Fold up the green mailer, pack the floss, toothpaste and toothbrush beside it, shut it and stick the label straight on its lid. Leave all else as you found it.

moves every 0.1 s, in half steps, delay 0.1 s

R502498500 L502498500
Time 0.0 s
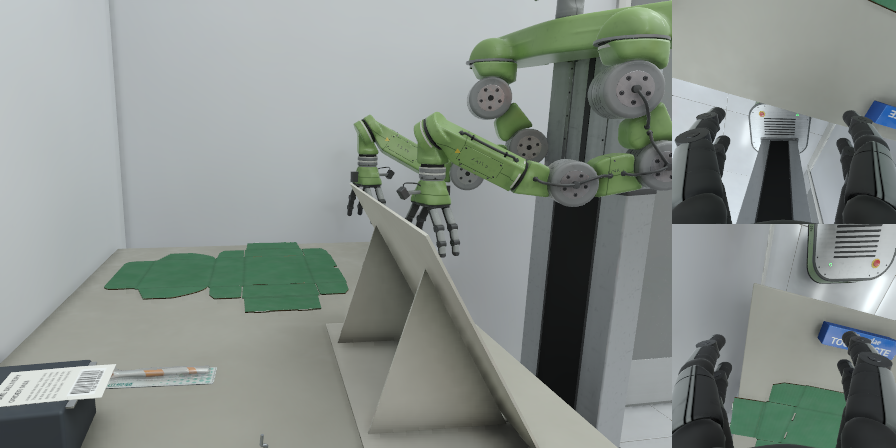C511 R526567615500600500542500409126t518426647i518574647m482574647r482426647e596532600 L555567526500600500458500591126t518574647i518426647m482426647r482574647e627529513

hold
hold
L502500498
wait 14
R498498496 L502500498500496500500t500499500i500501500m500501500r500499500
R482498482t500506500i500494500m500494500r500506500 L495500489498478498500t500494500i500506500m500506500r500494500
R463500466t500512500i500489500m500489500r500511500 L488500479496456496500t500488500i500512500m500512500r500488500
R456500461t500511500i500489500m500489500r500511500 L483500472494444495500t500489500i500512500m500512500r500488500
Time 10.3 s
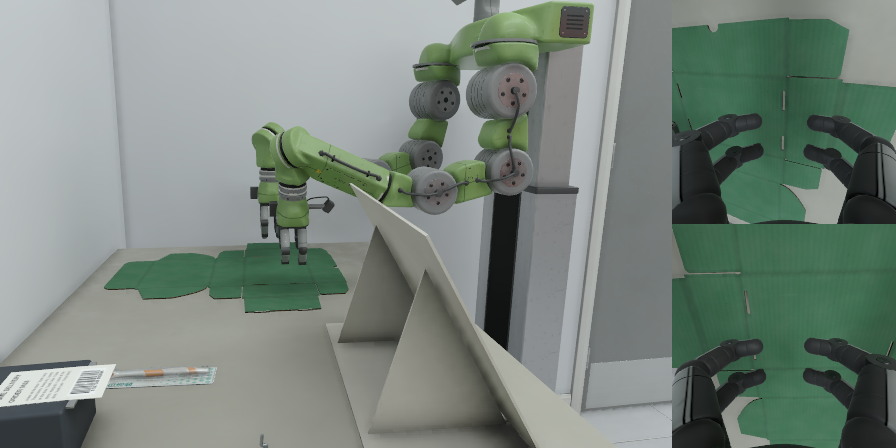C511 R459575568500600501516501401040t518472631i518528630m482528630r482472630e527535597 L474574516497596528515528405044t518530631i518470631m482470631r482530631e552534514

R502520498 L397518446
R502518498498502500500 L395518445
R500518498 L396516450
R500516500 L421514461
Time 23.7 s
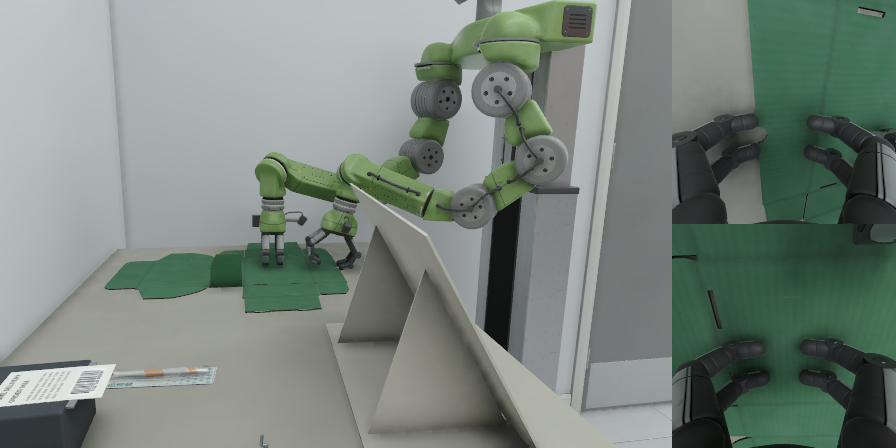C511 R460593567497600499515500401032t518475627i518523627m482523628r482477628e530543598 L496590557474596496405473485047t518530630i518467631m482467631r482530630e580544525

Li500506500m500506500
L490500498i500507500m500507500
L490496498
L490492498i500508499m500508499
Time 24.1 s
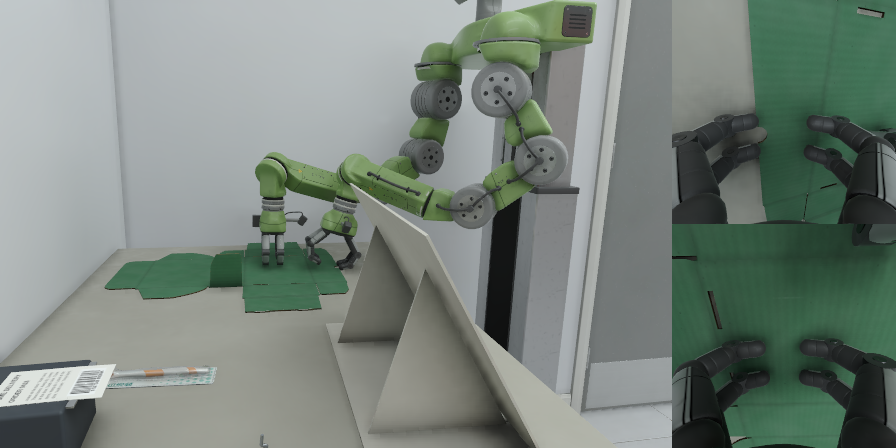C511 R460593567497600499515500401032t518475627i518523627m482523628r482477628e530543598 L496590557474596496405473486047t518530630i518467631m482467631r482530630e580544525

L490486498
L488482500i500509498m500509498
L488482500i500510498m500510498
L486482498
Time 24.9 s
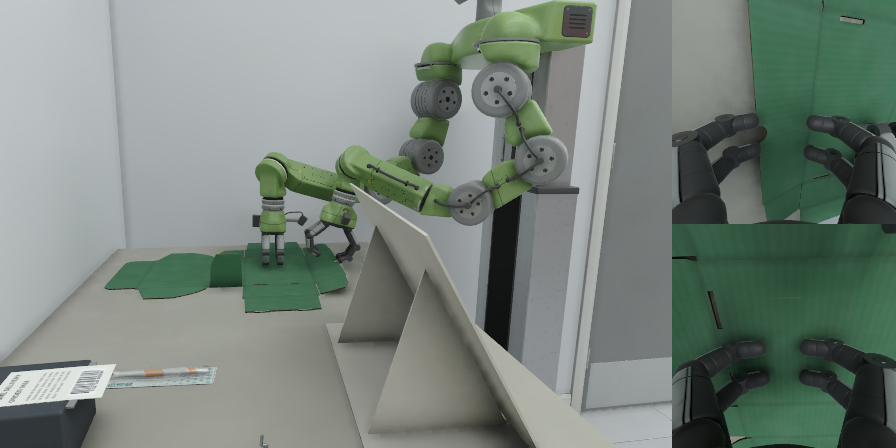C511 R460593567497600499515500401032t518475627i518523627m482523628r482477628e530543598 L496584557474596496405474486047t518530630i518467632m482467632r482530630e578543525

L476478496
L474480498i500514495
L474482498m500514496
L470482495i500514495m500514496
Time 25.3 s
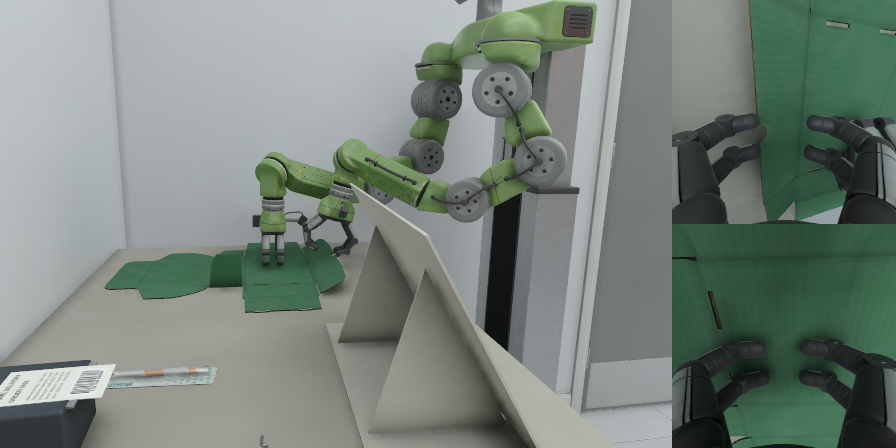C511 R460593567497600499515500401032t518475627i518523627m482523628r482476628e530543598 L494580556474596496405474486045t518530630i518468631m482468630r482530630e576541526

L470484495500500502500
L468488497
L470492497i500507500m500507500
L478498497m500504502
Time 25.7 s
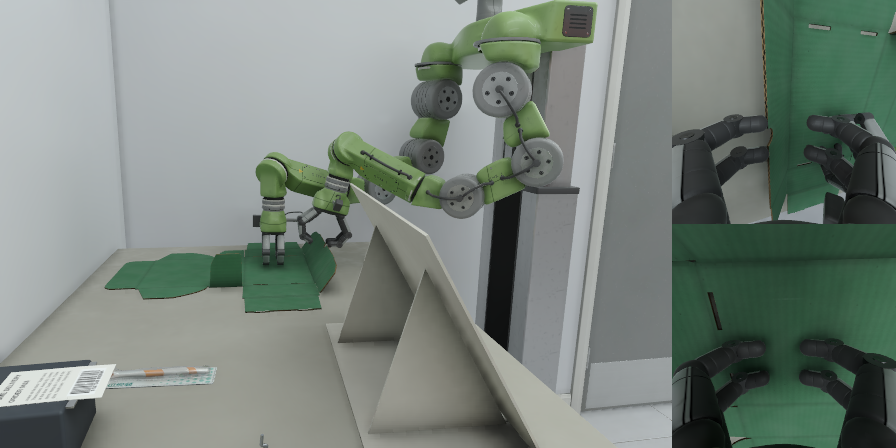C511 R460593567497600499515500401032t518475627i518523627m482524628r482476628e530543598 L491576556474596496405473486036t518530630i518477626m482477626r482530630e573539527

L486504498i500501503m500501503
Li500498504m500498504
Li500497504m500496504
L494512499i500495504m500495504
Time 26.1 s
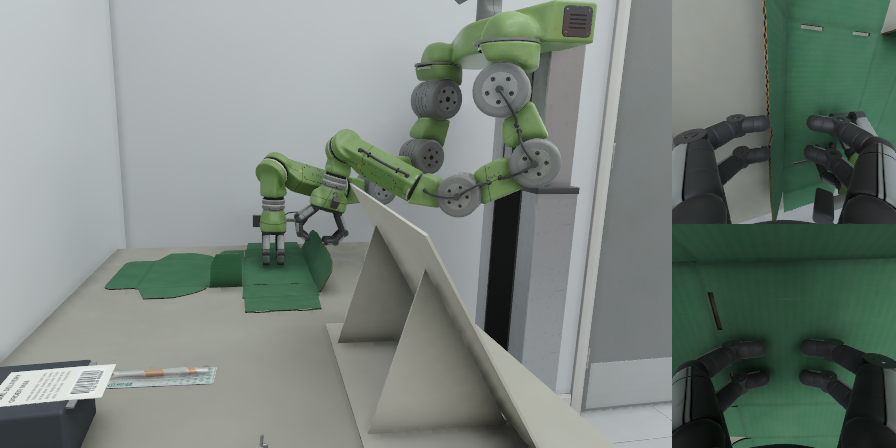C511 R460593567497600499515500401032t518475627i518523627m482524628r482476628e530543598 L489575556473596496405473486036t518530630i518477628m482477628r482530630e572538528

L508524501i500495504m500495504
L524536504i500495504m500495504
L534528505
L530512505i500499502m500499502
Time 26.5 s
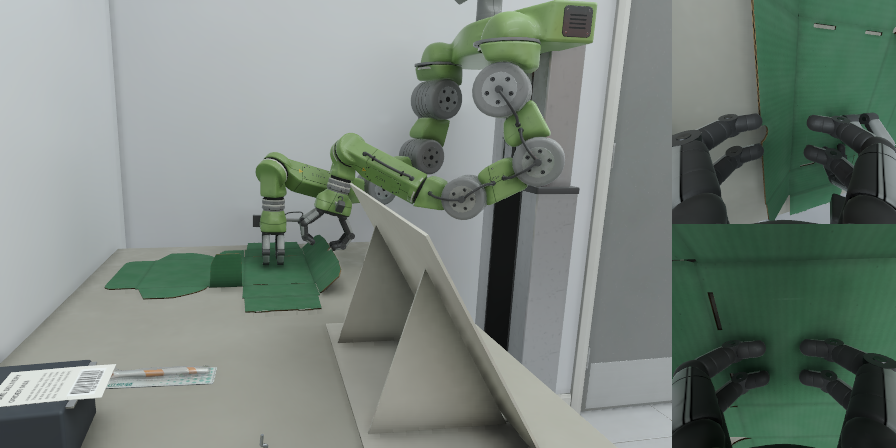C511 R460593567498600499515500401032t518475627i518523627m482524628r482476628e530543598 L494579556473596496405473486044t518530630i518470632m482470632r482530630e576540526

L520514503i500500499m500500499
L510532502
L500548500e511510496
L494550501i500500499m500500499
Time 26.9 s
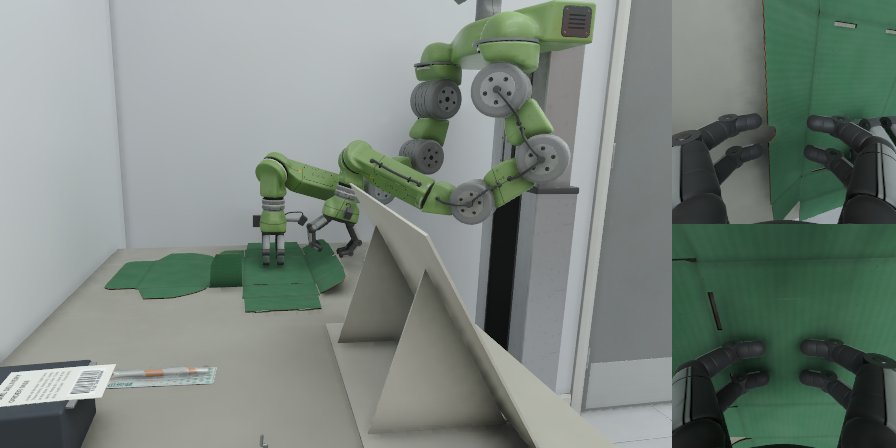C511 R460593567498600499515500401032t518475627i518523627m482524628r482476628e530543598 L497584557473596496405473486044t518530630i518470631m482470631r482530630e580542525

L482538497
L470520495
L466494495
L472474496
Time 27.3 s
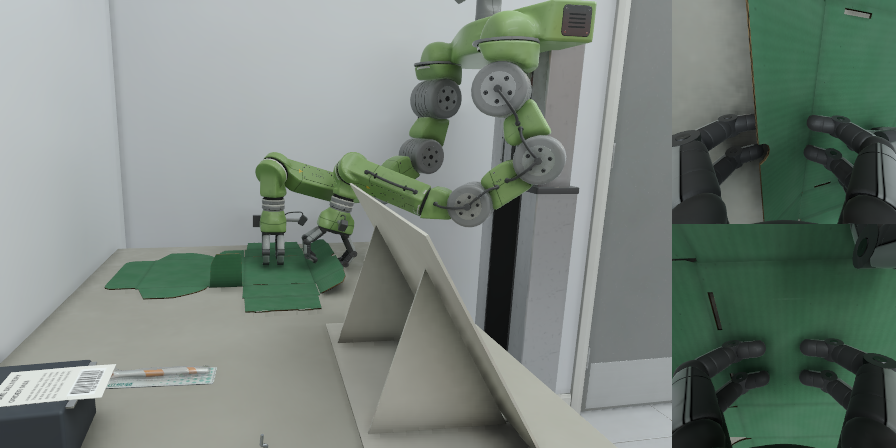C511 R460593567498600499515500401032t518475627i518523627m482524628r482476628e530543598 L493588556473596496405473486044t518530630i518470631m482470631r482530630e577543526

L477462492
L479462489
L478466482
L479474477
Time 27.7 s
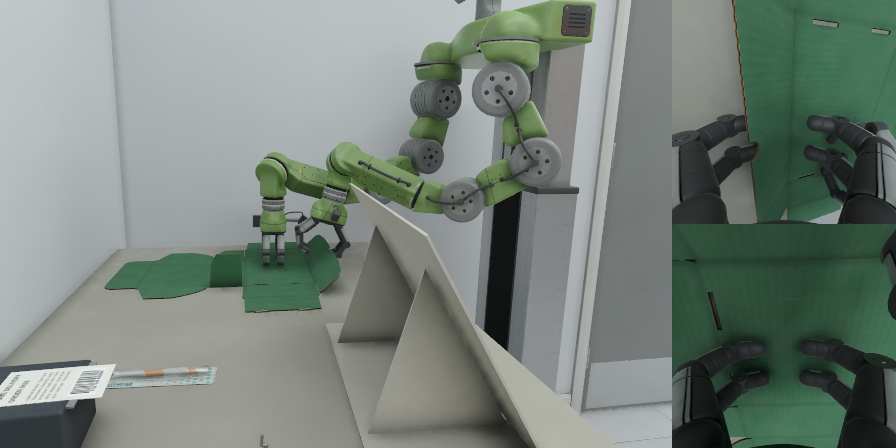C511 R460593567498600499515500401032t518475627i518523627m482524628r482476628e530543598 L489581554473596496405473486045t518530630i518469631m482469631r482530630e573540527

L483486463500500498500i500502499m500502499
L488496450501500494500i500503499
L484502445502500484500m500503499
L477504450502500472500i500504499m500504499
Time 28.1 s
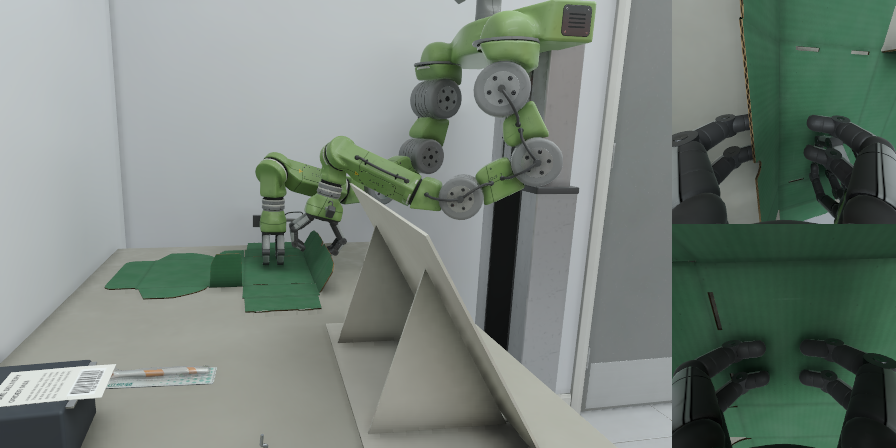C511 R460593567498600499515500401032t518475627i518523627m482524628r482476628e530543598 L487579547476597496404475486046t518530630i518468631m482468631r482530630e572539526

L471512463504500458500i500505499
L471520477506500448500m500505498
L478530488509500443500
L483534493509500445500i500505499m500505499
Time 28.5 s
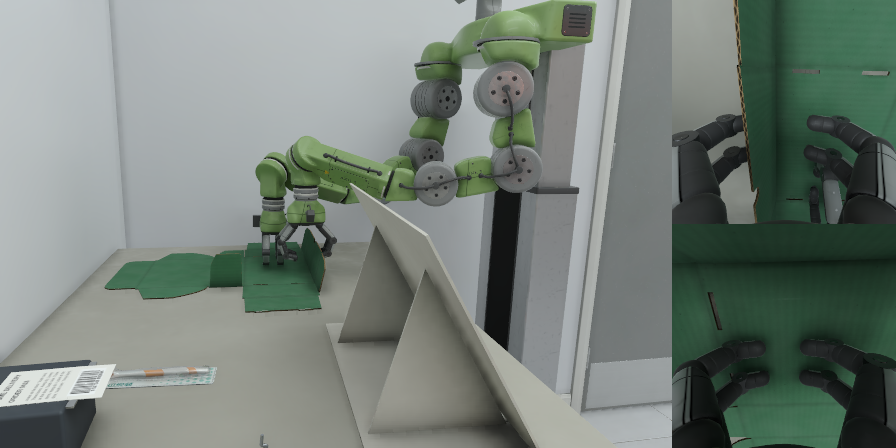C511 R460593567498600499515500401032t518475627i518523627m482524628r482476628e530543598 L483583540511599501402511485045t518530630i518469631m482469630r482530630e551529527

L488532496506500460500i500505498m500505499
L492528499503500478500
L498526500
L498526500i500505499m500505499
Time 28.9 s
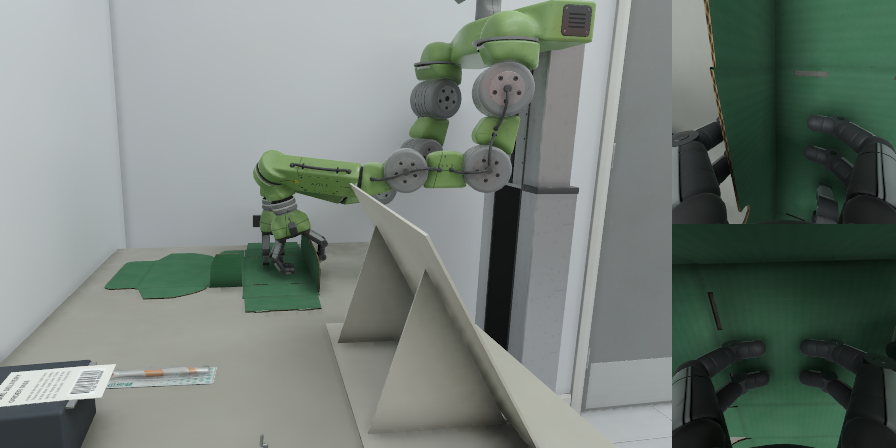C511 R460593567498600499515500401032t518475627i518523627m482524628r482476628e530543598 L483588540530595504406530486044t518530630i518469630m482469630r482530630e540525527

L500526498
L502526500m500505500
L504532501t500501501i500506499m500506500
L506538499i500506500
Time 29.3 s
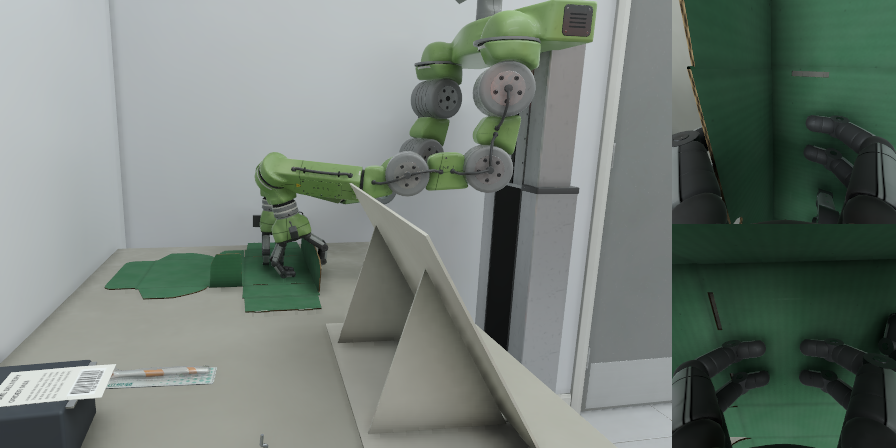C511 R460593567497600499515500401032t518475627i518523627m482524628r482476628e530543598 L482590540527596504405527485043t518528629i518469630m482469631r482530630e541527527

L508538499r500500501
Lt500503503
Li500506499
Lt500504503m500506499r500501502
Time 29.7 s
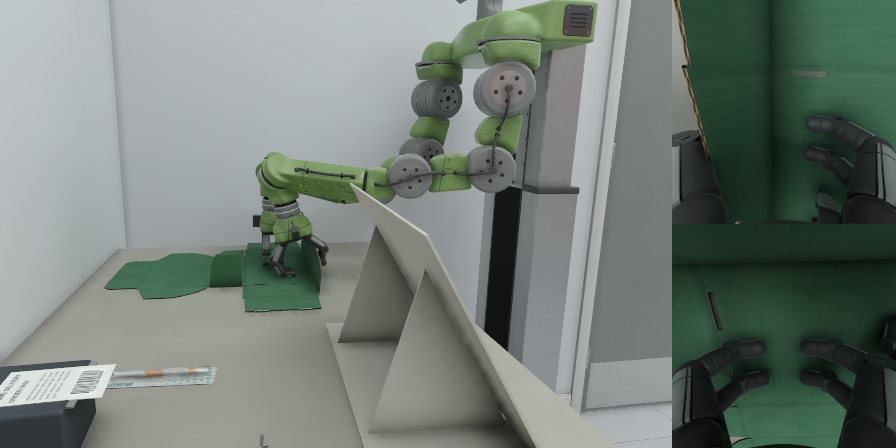C511 R460593567497600499515500401032t518475627i518523627m482524628r482476628e530543598 L482590540525597503404525485042t518528629i518470631m482470631r482529630e542528527

Lt500504503
L506536499t500504503
R516540504t500497504 Li500506499
R512512504i500505504m500504503r500496503 Lt500505503
R507478505t500496504i500506504m500505503r500495503 Lm500507498r500502502
R498454512496500497500t500496502m500505502r500495502
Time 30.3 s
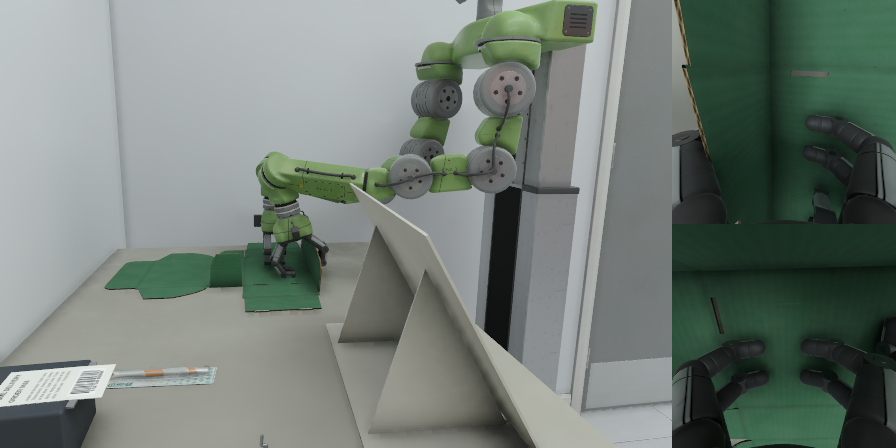C511 R462591568500600500515500401038t518473630i518527630m482526630r482473630e530543598 L482590540524597503404525485042t519528630i518470631m482469631r482529630e542528527

R491440519490500498500i500503501 Lt500506503i500507498
R496452542480500497500m500502500 Lr500502503
R498462564471498493500i500501500 Lt500507503r500503503
R503466587461500492500
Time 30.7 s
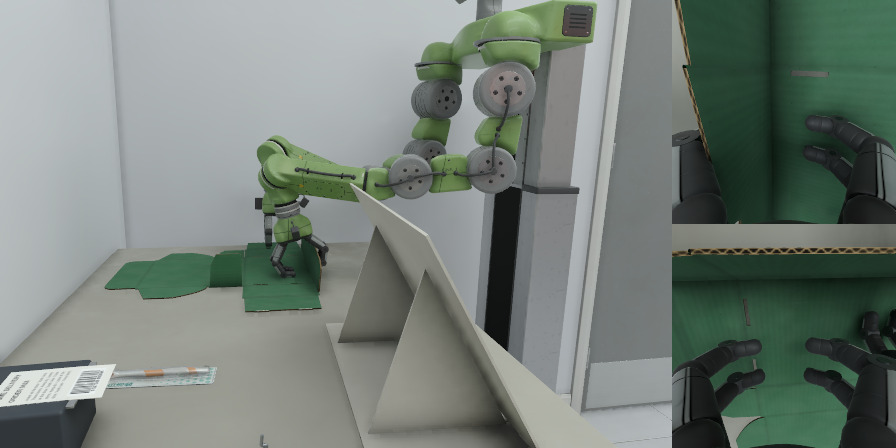C511 R461581573500599490515490402042t518471630i518529631m482529630r482471630e530541602 L482590540524597504404525485042t519528630i518470631m482470631r482529630e542528527

R507468600455500491500
R515472601459500492500
R524478595465500493500 Lt499508503
R529486571477500494500
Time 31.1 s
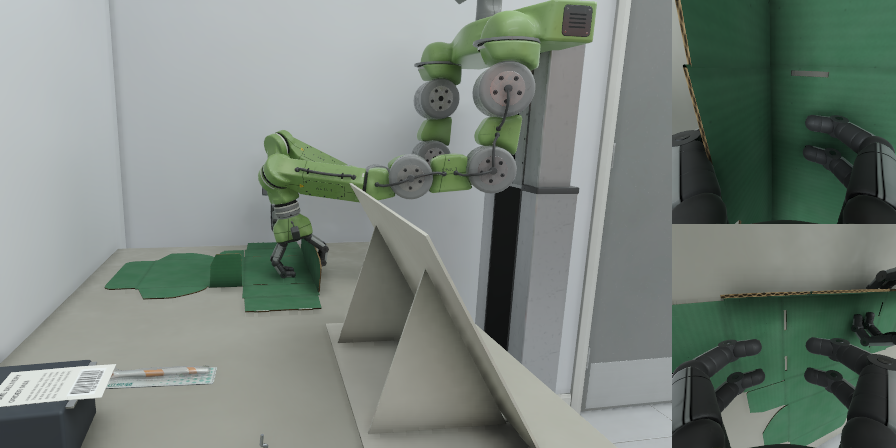C511 R465573595505591458514458410043t518471630i518530631m482530630r482471630e534541619 L482590540524597504404525485042t518528630i518470631m482470631r482529630e542528527

R537492550485500494500
R548498528496498489500 Lt500508504m500507498r500504504
R562502516500498486500
R571502509502500484500
